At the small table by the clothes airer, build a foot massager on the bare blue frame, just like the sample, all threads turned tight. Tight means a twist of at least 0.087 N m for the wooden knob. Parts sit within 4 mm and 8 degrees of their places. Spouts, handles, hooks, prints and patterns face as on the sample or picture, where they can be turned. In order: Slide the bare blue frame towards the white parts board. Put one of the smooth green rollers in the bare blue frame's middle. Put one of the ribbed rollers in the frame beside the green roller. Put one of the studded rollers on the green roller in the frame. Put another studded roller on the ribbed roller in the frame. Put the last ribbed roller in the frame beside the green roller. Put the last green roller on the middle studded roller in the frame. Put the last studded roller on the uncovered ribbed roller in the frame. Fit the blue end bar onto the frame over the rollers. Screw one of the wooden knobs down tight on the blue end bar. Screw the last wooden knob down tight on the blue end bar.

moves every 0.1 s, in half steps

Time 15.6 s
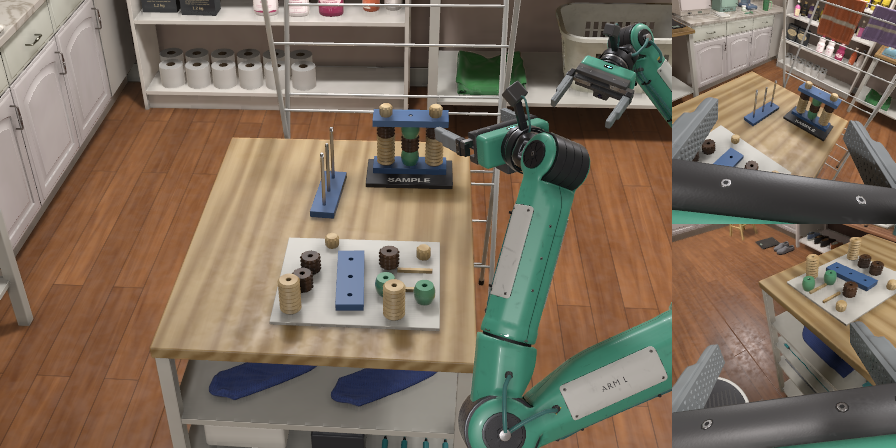C535 R617720650440537429421490561110e710769670 L549674563460520590591498541110e549735460

R501498497 L501498497
R501494497 L501494497
R502482499e498482501 L503482498e500486500
R503466498e500466500 L503466498e502470499
R503452498e498456501 L502454496e500458500
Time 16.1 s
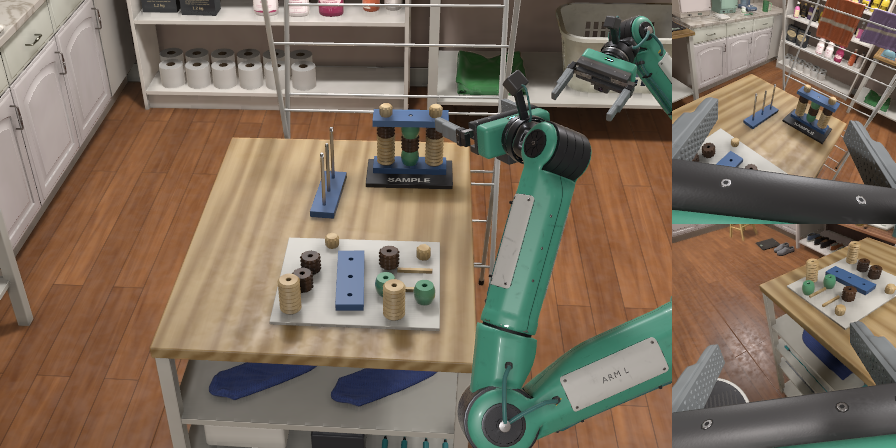C535 R617715650440537429421490561110e710765671 L549669563460520590591498541110e548731460

R502444496e495450508 L502446496e498452504
R501446497e497450507 L501448497e498452504
R501454497e499456503 L501454497e500456500
R501460497e500460500 L502460496e502462499
R502460496e498460501 L503458498e500462500
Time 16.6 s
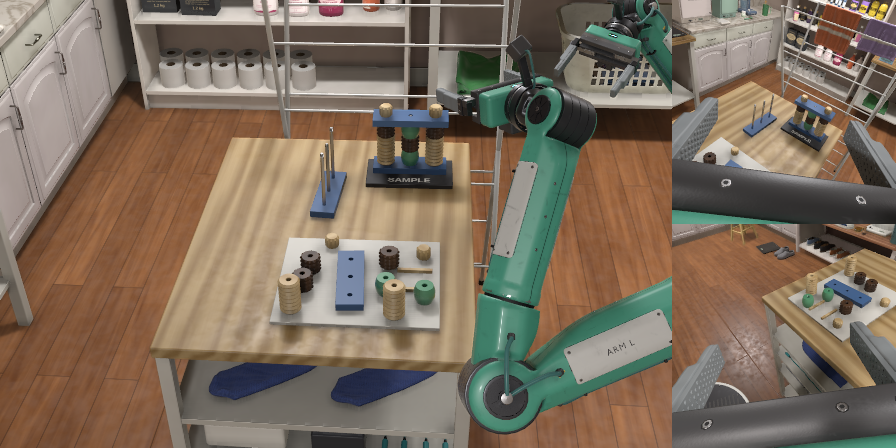C535 R617702650440537429421490561110e709752671 L549656563460520589591497541110e548718460

R503460498e498460501 L503458498e500462500
R502462499e499462498 L501462497e502466499
R501470497e500466493 L501472497e506474494
Re500482493 L502486496
L502496496
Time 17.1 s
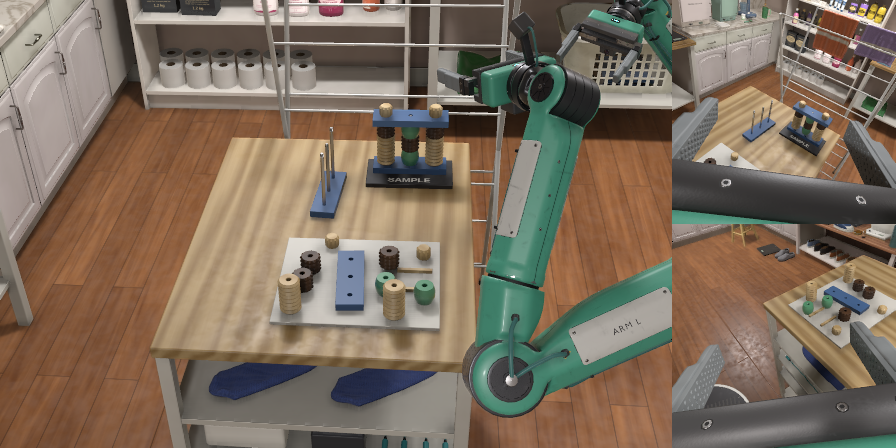C535 R617695650440537429421490561110e710744670 L549649563460520589591498541110e549710460

R502498499
hold
hold
hold
B505505500
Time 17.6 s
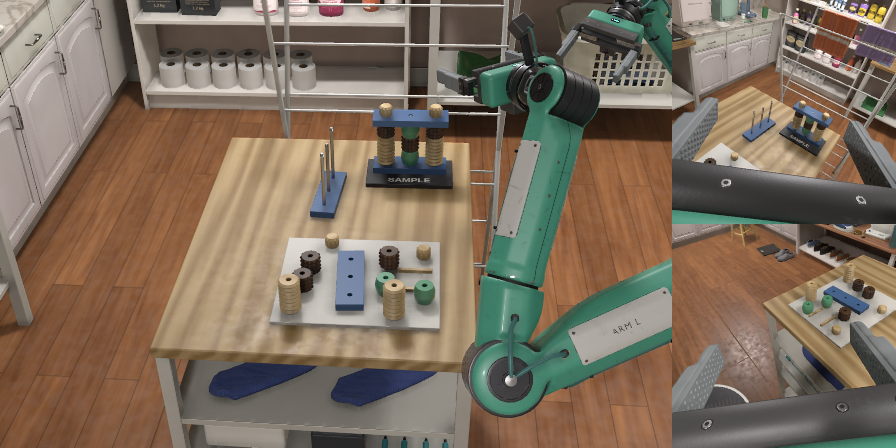C535 R617695650440537429421490561110e710744670 L549649563460520589591498541110e549710460

B515515500
B526526500
B534534500
B537538500
B537538500
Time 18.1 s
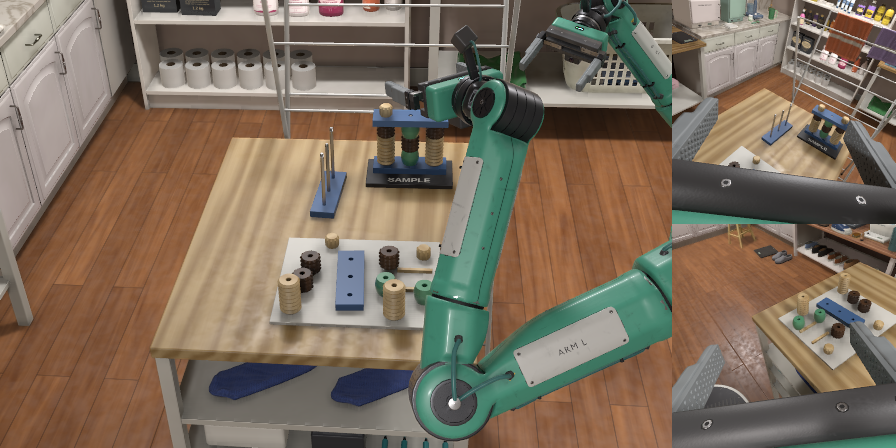C535 R598695642440537429421490561110e691744663 L529650555460520589591497541110e530711451

B532533500
B524524500
B513513500
hold
hold
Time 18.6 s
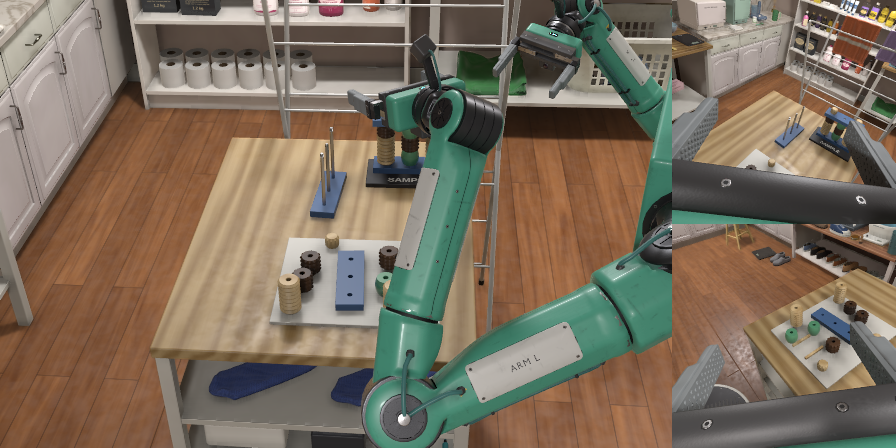C535 R584695636440537429421490561110e677744656 L516649549460520590591497541110e516710446

hold
hold
hold
hold
hold
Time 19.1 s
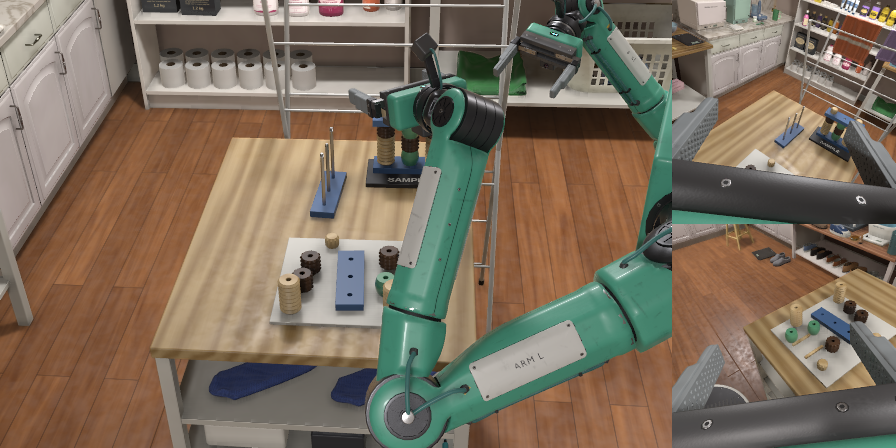C535 R584695636440537429421490561110e677744656 L516649549460520589591497541110e516710446

hold
hold
hold
R475512508501508497460
R449526520502518496460
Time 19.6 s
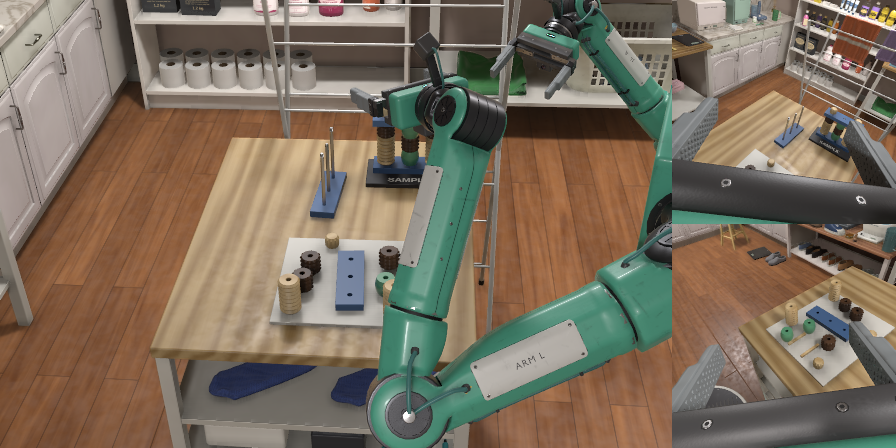C535 R582696637439537430423490563108e677744657 L516649549460520590591498541110e516710446

R429538529504524495460
R417546537503528493460
R411548538502530492460
R413548537503532493475
R414548539503532493500e464504503
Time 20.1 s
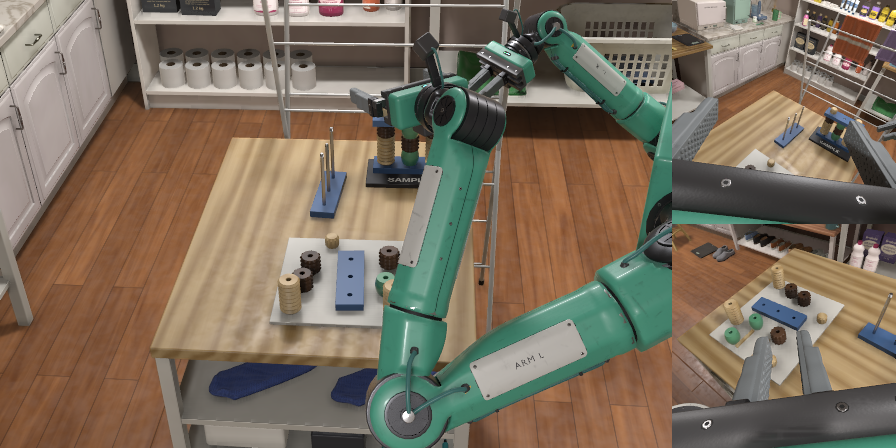C535 R558710648425543451443493582022e672743659 L516649549460520589591498541110e516710446

R412548540502532492500e454506502
R412548540502532492500e452506501
R414548539500532493500e448508499
R414546539500532493500e444510497
R414548539500532493500e435512490
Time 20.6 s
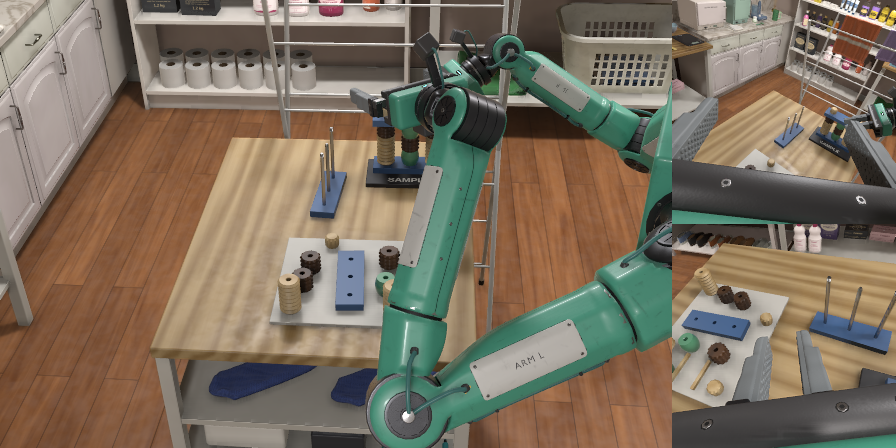C535 R536722658418549471465496594022e658745659 L516649549460520589591498541110e516710446

R414548539500532493500e431514486
R414548539500532493500e426514482
R415546538500532493500
R417546537499532494500
R421544536499532494500
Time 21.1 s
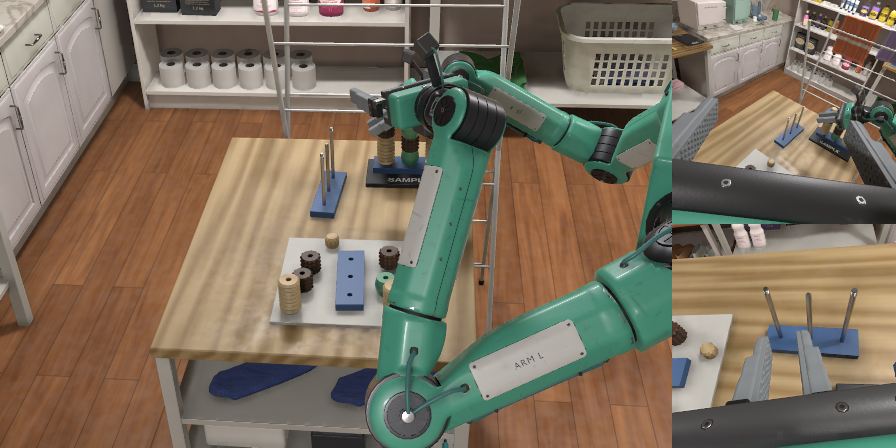C535 R510737670416555497496499600022e639748654 L516649549460520589591497541110e516710446

R431538533499528494500
R449528524500520496500
R468518513499514498500
R485506507
hold
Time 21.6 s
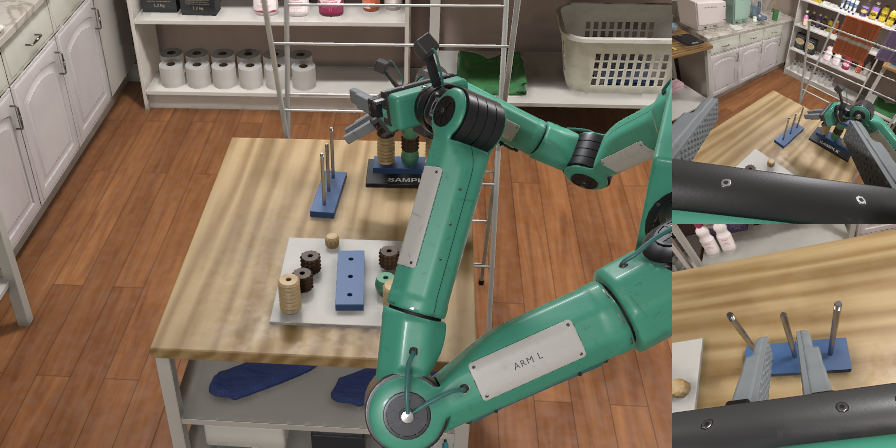C535 R499743675418557508509500600022e628748650 L516649549460520590591497541110e516710446

hold
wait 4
R503496498
hold
hold
hold
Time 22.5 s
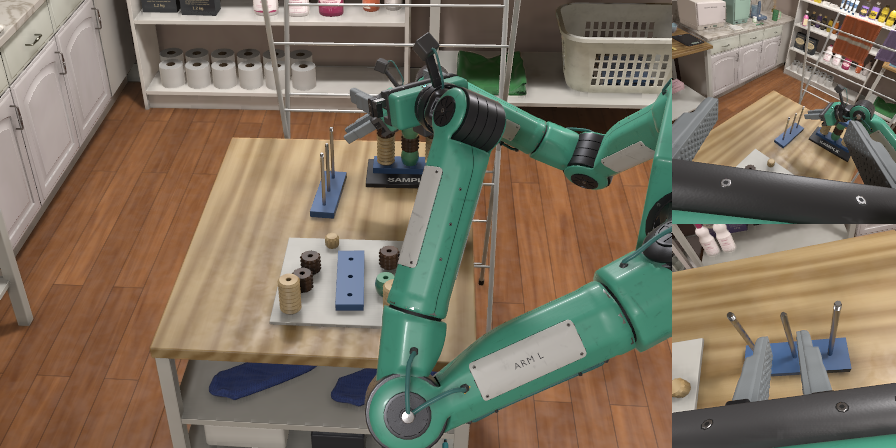C535 R500743675418557508509500600022e628748650 L516649549460520590591497541110e516710446

R488518500
R475536501
R465546500e468506478
R464546503502502499500
R466544502
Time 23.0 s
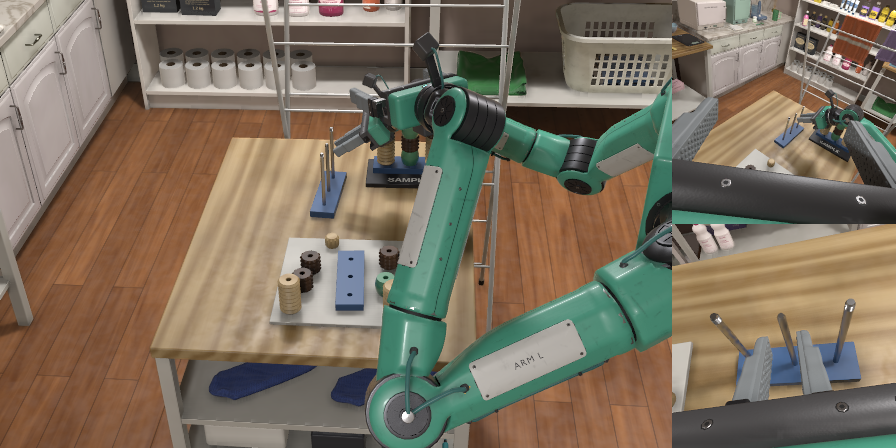C535 R492752676419558508510500600022e623749646 L516649549460520589591497541110e516710446

R471538502
R477532500
R482522502
R491508501
hold
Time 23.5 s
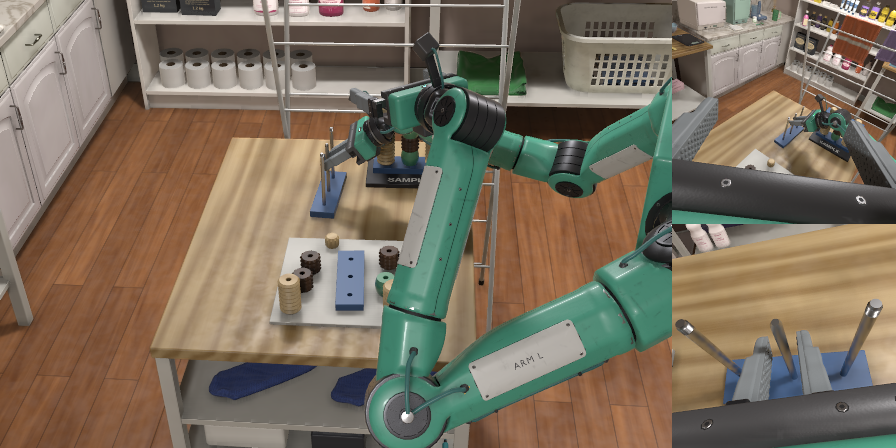C535 R486760676419558509510500599022e618748644 L516649549460520590591497541110e516710446

hold
R502498499500500500478
hold
hold
hold
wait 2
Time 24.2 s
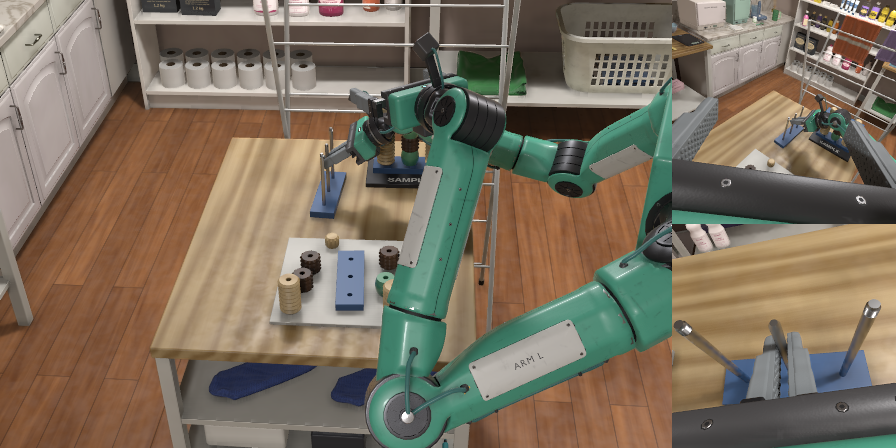C535 R486760676419558509510500599007e618748644 L516649549460520590591497541110e516710446

R505492474500496500500
R506488449500494500500
R508488432500494500500
R508494429501492502500
R507502446
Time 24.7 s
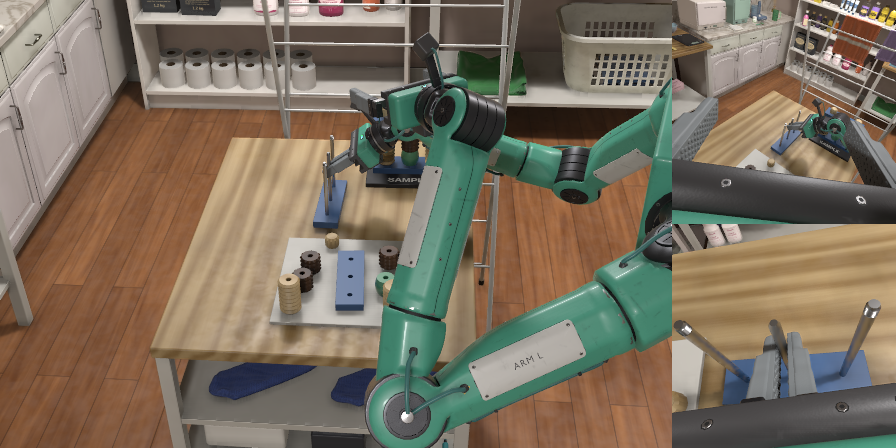C535 R487759663419558505505499600007e620752641 L516649549460520590591497541110e516710446

R505504469498496501515
R503504486
hold
hold
hold
hold
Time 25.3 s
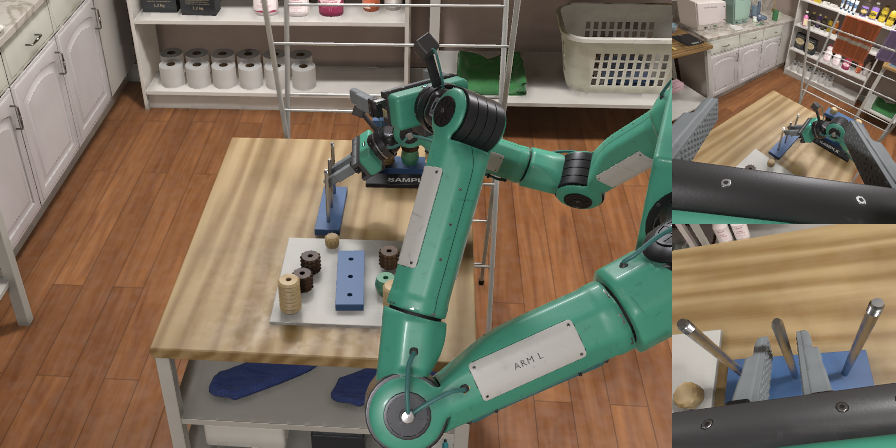C535 R488760659418558503504500600022e621753640 L516649549460520590591497541110e516710446

R516474500e503502501
R534452494
R549452472500490500500
R556464447500478500540
R557486425500466500500
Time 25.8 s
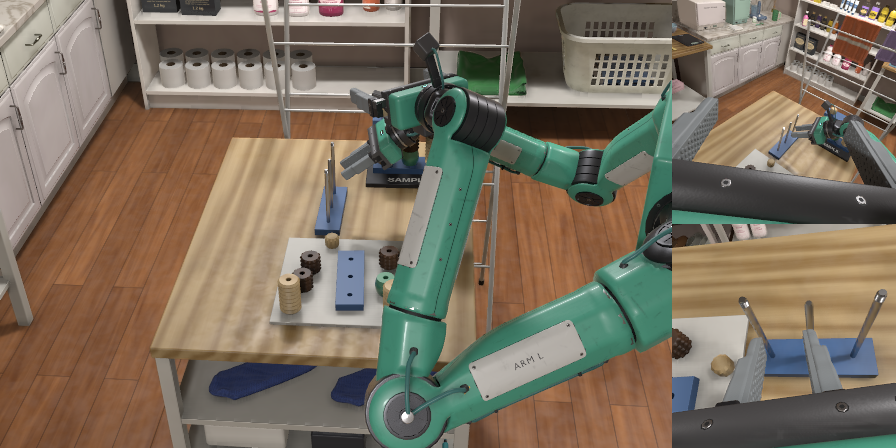C535 R498751651418558494493500600043e628754643 L516649549460520590591497541110e516710446

R554504408500458500500
R554512401500456500500
R557512397500456500500e538508500
R558512396500456500500
R558512399498456501500
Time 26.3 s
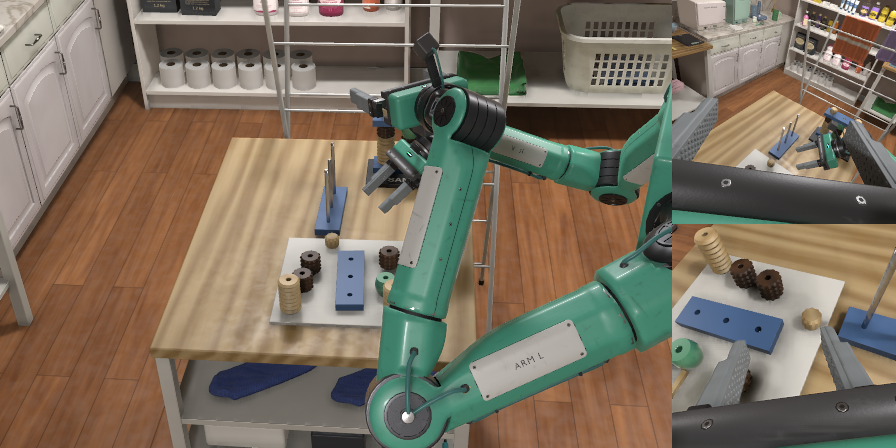C535 R513754625427558463454499589062e640755645 L516649549460520590591497541110e516710446

R559512401498456501500
R559514401500456500500
R560512402500454500500e509506495
R562512401499454498500
R557512406497458499500
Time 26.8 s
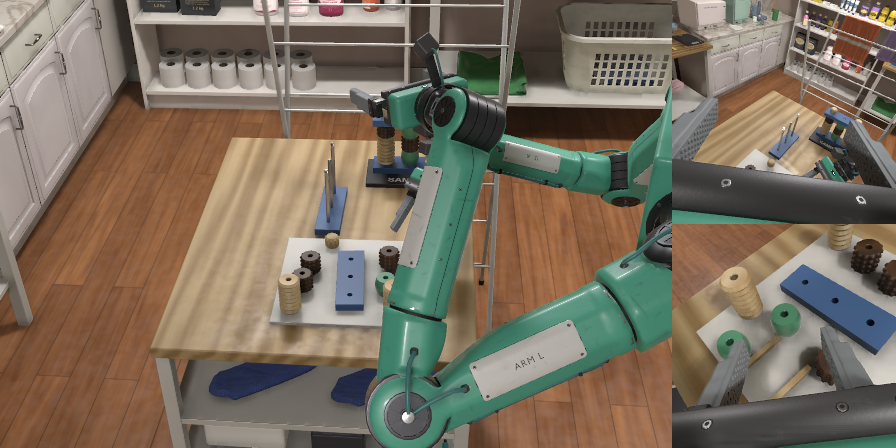C535 R528757601446558439425499566062e645757645 L516649549460520590591497541110e516710446

R550510418500464500500
R538506439500472500500
R525504461500482500500
R514502480498490501500
hold
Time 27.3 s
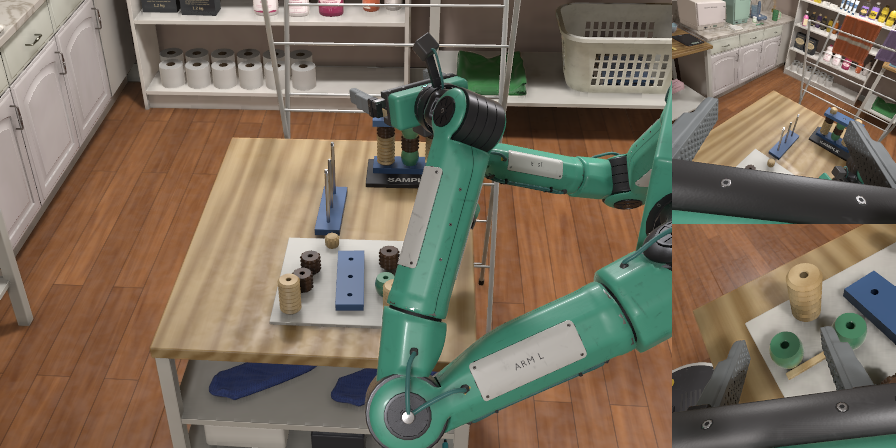C535 R537760587461557428412499548062e645757644 L516649549460520590591497541110e516710446

hold
R503498501
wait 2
R499518491
R496540482501500497500
R493552476
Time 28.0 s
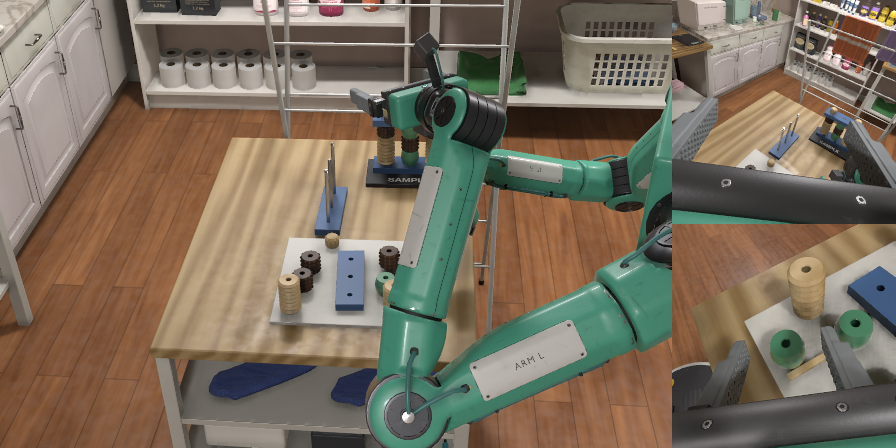C535 R536764585461558428412500547062e645758642 L516649549460520590591497541110e516710446

R492554475e497520469
R493550476
R494540483
R496526490
R499516494
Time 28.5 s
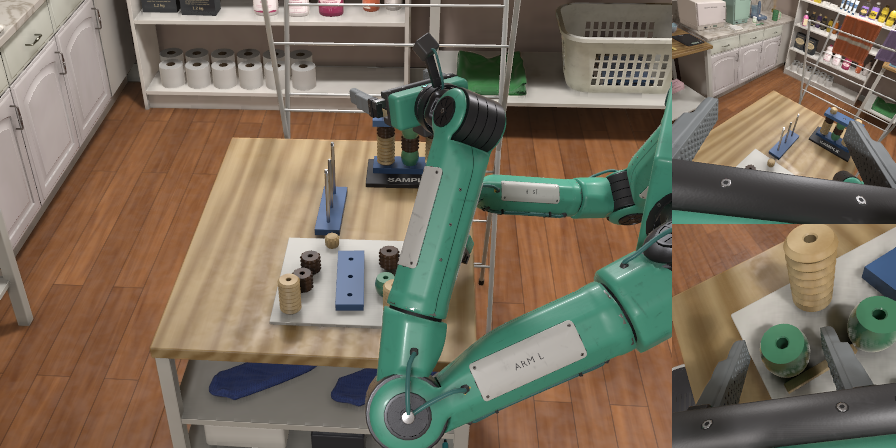C535 R534776580461558428412500547062e645762636 L516649549460520590591497541110e516710446

hold
hold
R502498499500500500467
hold
hold
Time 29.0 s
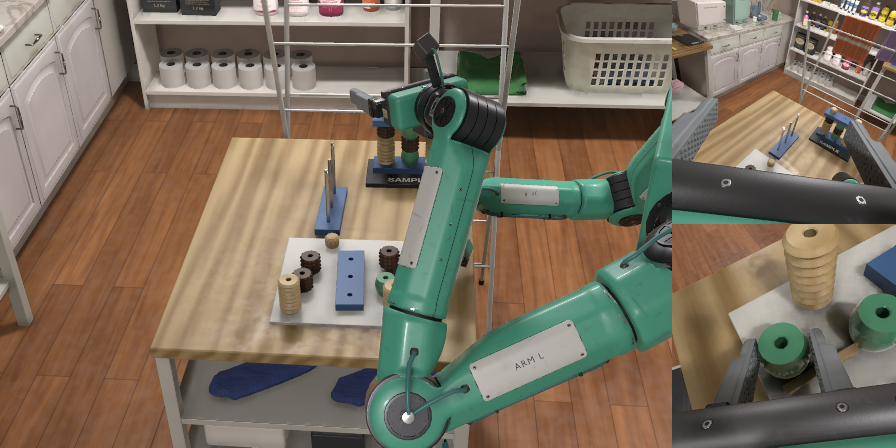C535 R533777579462558428412500547043e645762636 L516649549460520590591497541110e516710446

hold
hold
hold
R501468502500502500500
R499438510500504500500
R487426536500510500500
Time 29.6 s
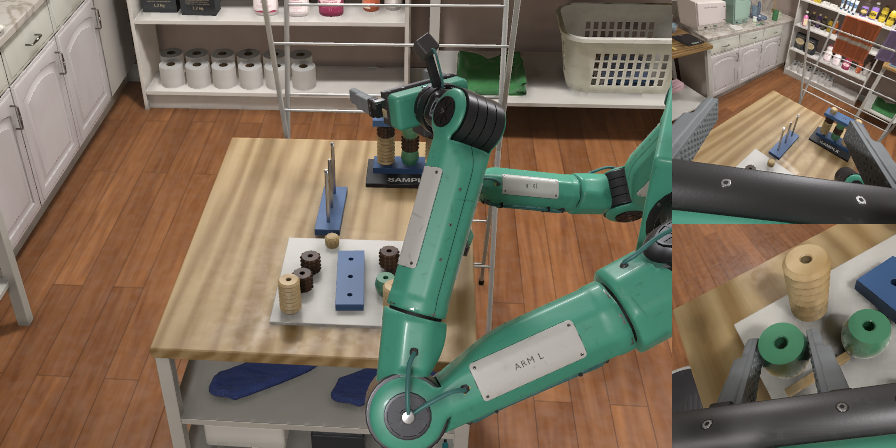C535 R533769581460558429413501550039e644761638 L516649549460520590591497541110e516710446

R474428561498516501500
R465434577498522501500e483482522
R463442586500526500500e483482522
R464448590500526500500e484480524
R462448591501526502500
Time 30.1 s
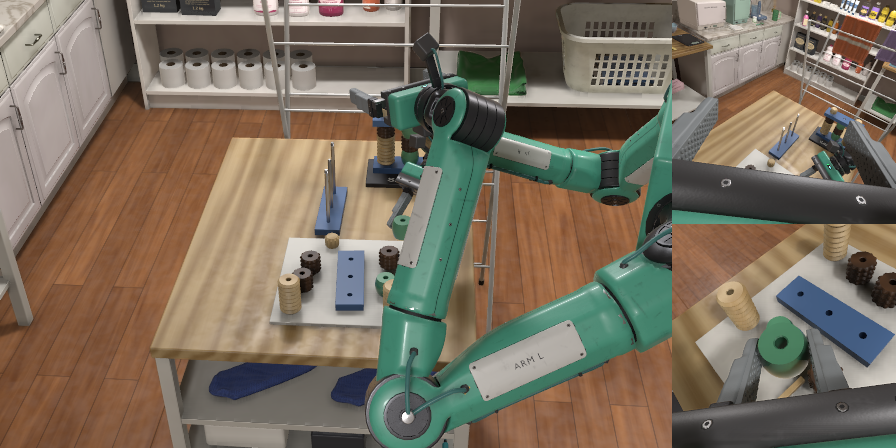C535 R523753604445558439426501567039e640756645 L516649549460520590591497541110e516710446

R460454592501526502500
R461458594500528500500
R461462597500528500500
R459466598501528502500
R460470599501530502500e474482511
